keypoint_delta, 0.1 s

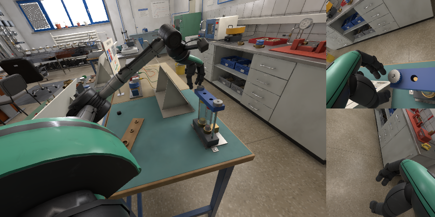R 540 109 -19, -1 100 -1, 32 1 95, 41, tips 15 19 124, 24 75 125, 6 74 125, -10 40 66, -21 39 59. L 108 226 485, 3 100 2, -73 4 -68, 31, tips 15 -24 124, 24 -70 125, 7 -69 125, -10 -40 66, -21 -39 59. Base. Head 49 29. Camera 448, -7 57 82, 99 12 0

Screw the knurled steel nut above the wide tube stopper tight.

R500500500499500496502500504t500500500i500501500m500500500r500500499l500499499 L509501491499500493500500504t500500500i500499500m500498500r500500499l501500499 B500500500
